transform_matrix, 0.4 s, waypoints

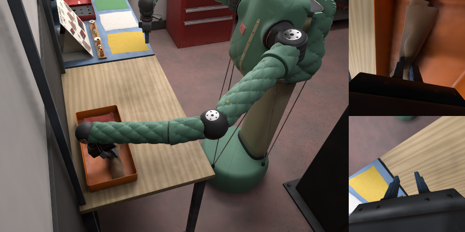R 599 -307 1062, 0 0 -100, 26 96 0, 40. L 921 328 888, -42 0 -91, 91 0 -42, 15. Base. Camera 966 1176 2011, -25 -65 -72, -95 31 5
right matrix: -0.965 0.263 -0.002 0.599 0.263 0.965 -0.001 -0.307 0.001 -0.002 -1.000 1.062; gripper: 0.040
left matrix: 0.002 0.907 -0.422 0.921 1.000 -0.005 -0.005 0.328 -0.006 -0.422 -0.907 0.888; gripper: 0.015
base: 0.000 0.000 0.000

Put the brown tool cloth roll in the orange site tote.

right matrix: -0.965 0.263 -0.002 0.599 0.263 0.965 -0.001 -0.307 0.001 -0.001 -1.000 1.062
left matrix: 0.002 0.882 -0.471 0.928 1.000 -0.004 -0.003 0.328 -0.005 -0.471 -0.882 0.884; gripper: 0.009
